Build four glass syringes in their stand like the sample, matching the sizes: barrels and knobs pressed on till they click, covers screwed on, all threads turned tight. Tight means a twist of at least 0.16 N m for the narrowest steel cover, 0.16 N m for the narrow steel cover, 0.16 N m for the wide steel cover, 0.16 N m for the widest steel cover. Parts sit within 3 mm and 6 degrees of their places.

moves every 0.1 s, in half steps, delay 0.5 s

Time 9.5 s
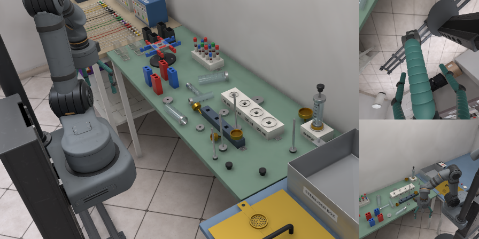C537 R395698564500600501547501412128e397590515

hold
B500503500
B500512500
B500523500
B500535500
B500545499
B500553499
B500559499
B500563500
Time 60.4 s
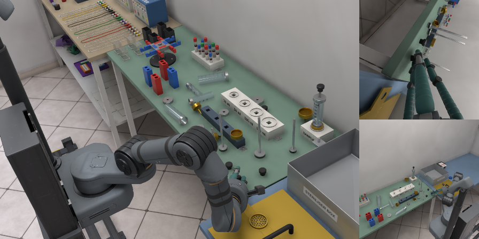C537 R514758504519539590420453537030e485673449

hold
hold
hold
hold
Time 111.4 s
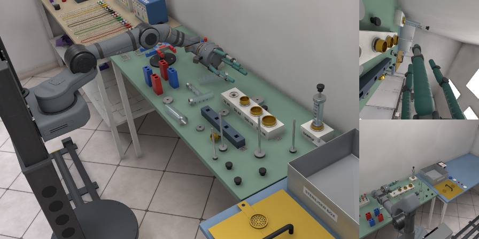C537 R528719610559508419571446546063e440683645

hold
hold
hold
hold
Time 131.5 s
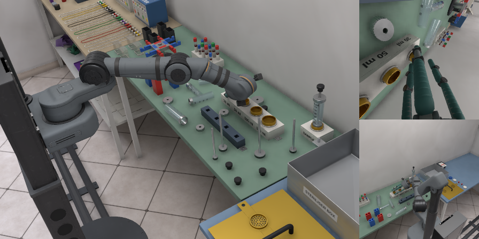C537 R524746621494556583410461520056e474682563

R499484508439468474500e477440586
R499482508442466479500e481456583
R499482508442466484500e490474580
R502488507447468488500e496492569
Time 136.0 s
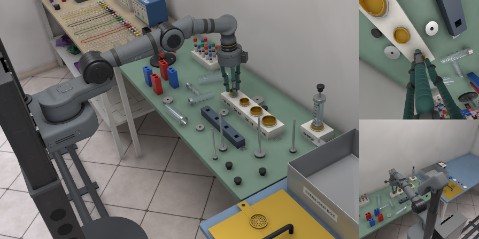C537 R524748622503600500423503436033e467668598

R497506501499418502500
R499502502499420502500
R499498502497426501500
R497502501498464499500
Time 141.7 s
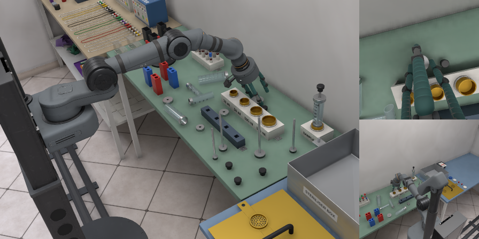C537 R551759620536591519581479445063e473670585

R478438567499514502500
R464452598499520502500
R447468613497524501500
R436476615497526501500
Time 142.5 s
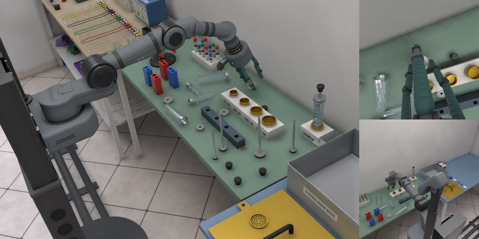C537 R543746639537592514572481433063e466664600

R401500588498526499500
R395502581498524499500
R392508572499524497500
R391514560501524498500
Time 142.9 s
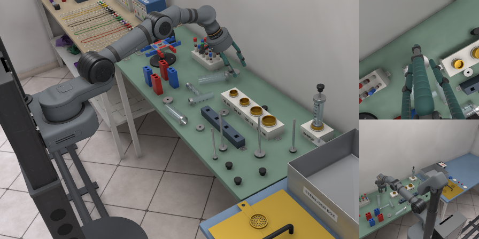C537 R525743661538592506558481421063e454662618

R398520546501522498500
R410526533500520500500
R438538516500514500500
R463544507500510500500
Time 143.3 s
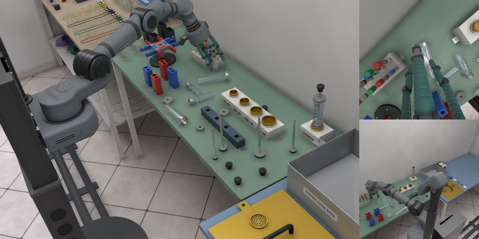C537 R505743677539592499544480412063e442663630

R487530499
R496510500
hold
hold
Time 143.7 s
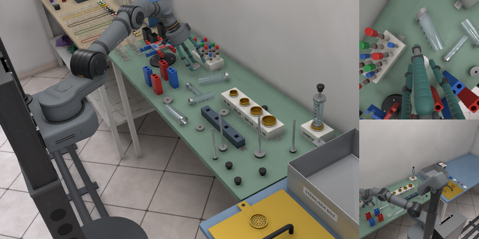C537 R484748685540591493529480407063e429662640

R499502502503500499500
R497506503504500500500
R497512501
R500518500
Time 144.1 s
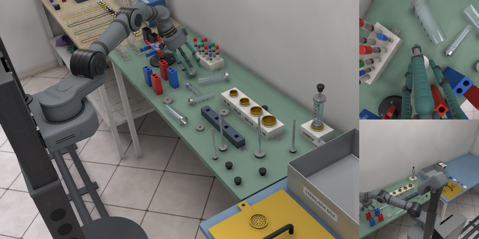C537 R481754685540591491526480406063e426665643

R502520501
R502518501
R500510500
hold
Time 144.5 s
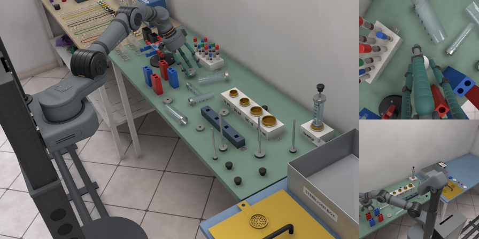C537 R480754686540591493526482405063e426664642

hold
hold
R501500498500500500516
hold
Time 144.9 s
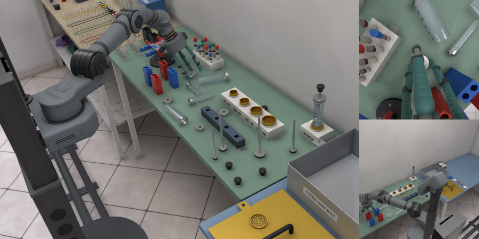C537 R480759686540591493526482405063e426667643

hold
hold
hold
hold
hold
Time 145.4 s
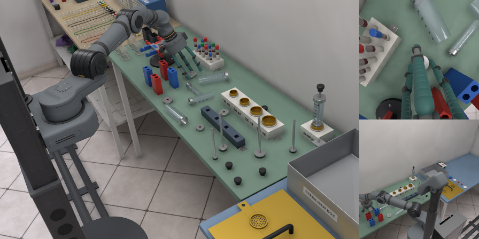C537 R480759686540591493526482405066e426667643

hold
R493470495
R487440484
R488428459505508509500
R495436431510516519500
R503458411514526531500
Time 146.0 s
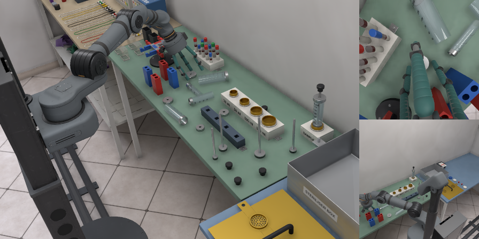C537 R480759686540591493526482405079e427667643

R501484404515532538500
R500508412513534539500
R498524428510530534500
R499538454507522526500
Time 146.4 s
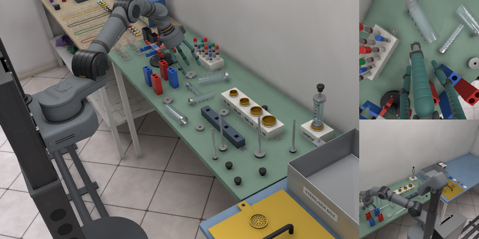C537 R478747680536593495524485404079e427655639

R501544477504514517500
R498532493501506509500
hold
hold
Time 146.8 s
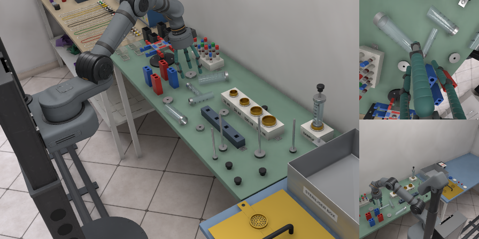C537 R479745661511599499504498400079e438642623

hold
hold
hold
R504514500500498500500
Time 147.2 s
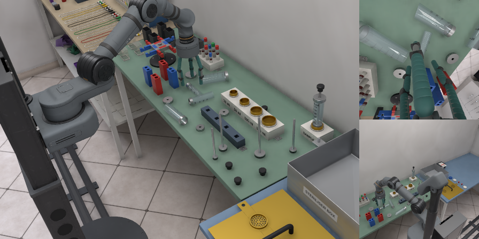C537 R479752656500600500495500400079e446647619

R506530500500494500500
R504542500
R502544501
R500528500
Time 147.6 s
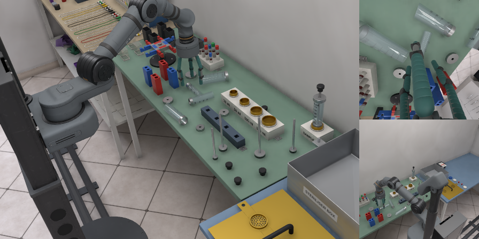C537 R480752656500600500495500400079e446647619

hold
hold
hold
R500500500500500500460
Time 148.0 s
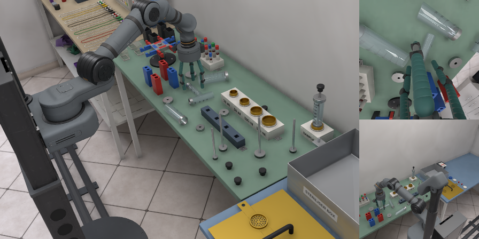C537 R480760656500600500498500400079e448653620

R500500500500500500460
R500500500500500500460
R500500500500500500460
R500500500500500500460
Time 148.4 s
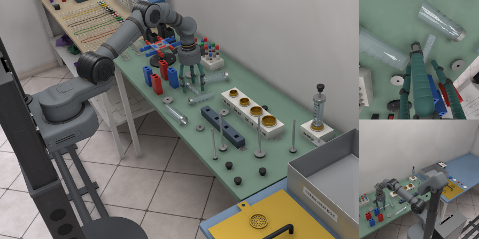C537 R480761656500600500498500400079e448653621

R500500500500500500460
R500500500500500500460
R500500500500500500460
hold
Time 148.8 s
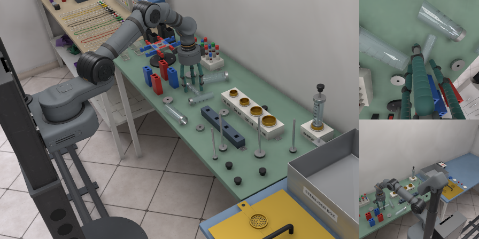C537 R480761656500600500498500400062e448653621

hold
hold
hold
R502476501500492496500
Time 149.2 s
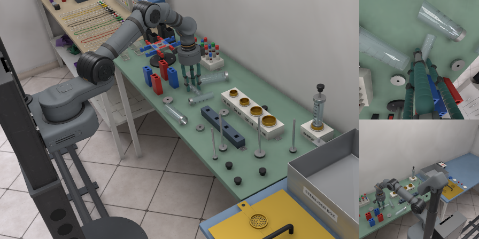C537 R480761656500600500498500400039e448653621

R505454498498480493500
R508454490494462487500
R515470482490446481500
R522478483487436478500
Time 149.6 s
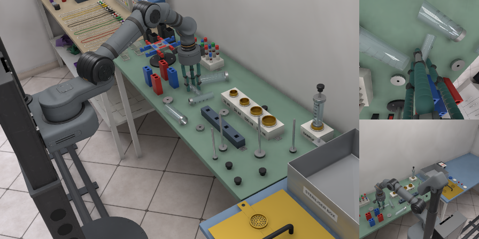C537 R480761656500600500498500400038e448653621

R525480480483434478500
R524480477481436477500
R523480479478438479500
R523478479476438480500
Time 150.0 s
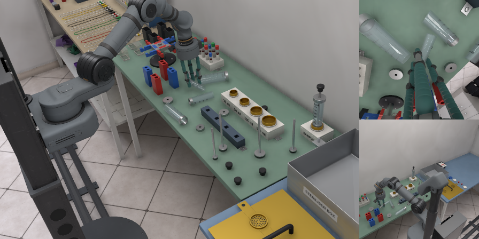C537 R482753655508600499519497402038e445647619

R523480479471438480500
R524480477469440479500
R526480478467442481500
R526478478464444482500
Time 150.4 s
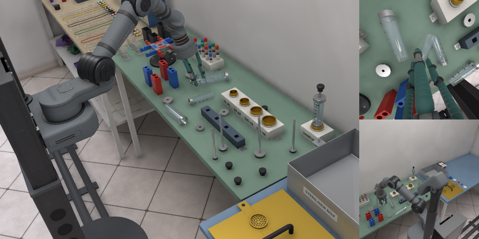C537 R487749651527596496561480423038e441640618

R526480478460444480500
R523480479458446481500
R523478479455448483500
R523478479453450484500
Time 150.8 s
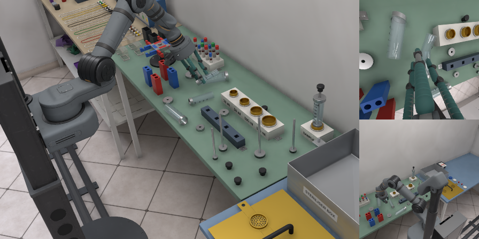C537 R493744646544589493582456464038e437636618

R524478477451452483500
R525480480451454483500
R525480480448456484500
R524480477446460485500
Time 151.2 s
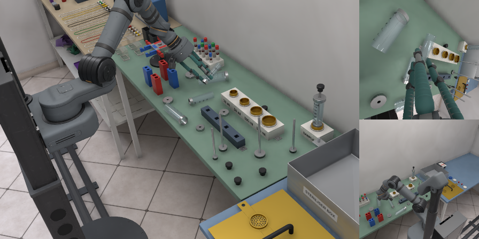C537 R498740642560579490580441514038e435635618

R523478479444462484500
R521480478442464484500
R521480478439466485500
R523480479439470487500
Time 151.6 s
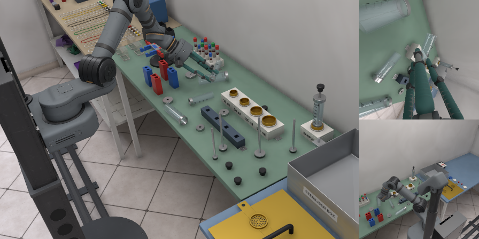C537 R503736637574566488558446561038e434636619

R524480477437472486500
R524482477437474486500
R524482477435478485500
R524482477434482487500
